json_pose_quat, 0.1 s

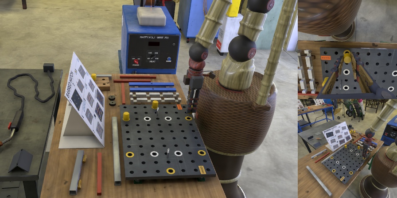R 281 129 113, -1 0 -100, -7 100 0, 26. Base. Camera 695 1383 933, -14 -84 -52, -99 12 7
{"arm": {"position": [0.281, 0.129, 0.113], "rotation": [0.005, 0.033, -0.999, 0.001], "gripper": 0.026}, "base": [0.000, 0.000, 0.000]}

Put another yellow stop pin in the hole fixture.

{"arm": {"position": [0.282, 0.127, 0.113], "gripper": 0.000}}
